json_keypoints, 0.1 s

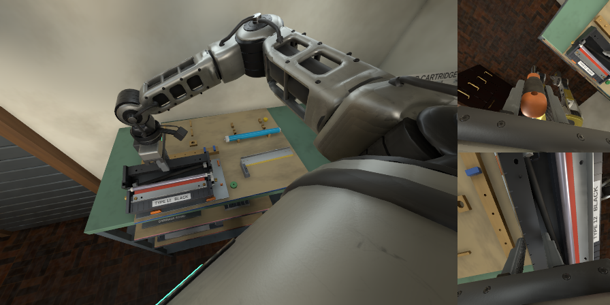R 448 -56 94, 1 -1 -100, -91 42 -1, 29. L 337 250 370, 0 0 -100, 0 -100 0, 33. Base. Head -38 51. Camera 101 -46 498, 50 -38 -78, -61 -79 0
{"right": {"points": [447.7, -55.6, 214.5, 470.7, -66.8, 94.6, 425.9, -45.8, 94.3]}, "left": {"points": [337.2, 249.2, 490.1, 336.9, 223.1, 370.0, 336.6, 276.0, 370.1]}, "base": [0.0, 0.0, 0.000], "head": [-0.656, 0.894]}

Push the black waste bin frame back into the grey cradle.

{"right": {"points": [446.0, -61.4, 216.6, 463.1, -69.7, 96.5, 428.1, -53.4, 96.6]}, "left": {"points": [336.8, 249.1, 490.5, 336.4, 239.3, 370.5, 336.3, 259.6, 370.5]}}
